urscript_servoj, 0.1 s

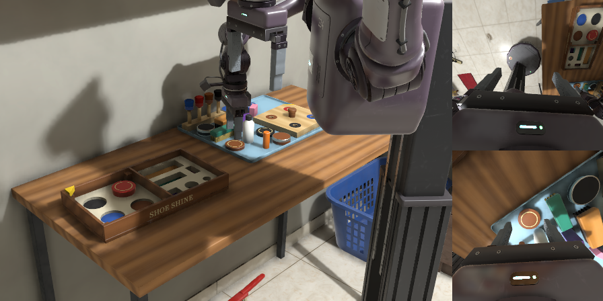R joints 97 104 -122 123 -69 -15 93, 268 -421 61, 1 0 -100, 24 -97 0, 68. L joints 163 43 -107 136 -75 61 -145, 270 130 419, 0 0 -100, 52 -85 0, 110. Torso joints 763. Base. Camera 366 1067 734, -5 -89 -44, -100 5 1
servoj([1.6954, 1.8090, -2.1331, 2.1390, -1.1999, -0.2590, 1.6225]) # right
rq_move(97) # right
servoj([2.8367, 0.7488, -1.8633, 2.3707, -1.3012, 1.0569, -2.5276]) # left
rq_move(0) # left
set_torso([0.763])
set_base([0.000, 0.000, 0.0000])

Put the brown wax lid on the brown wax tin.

servoj([1.6647, 1.8061, -2.1633, 2.1100, -1.1353, -0.2694, 1.5791]) # right
servoj([2.8362, 0.7484, -1.8655, 2.3700, -1.3017, 1.0550, -2.5299]) # left
set_base([0.000, 0.000, 0.0001])
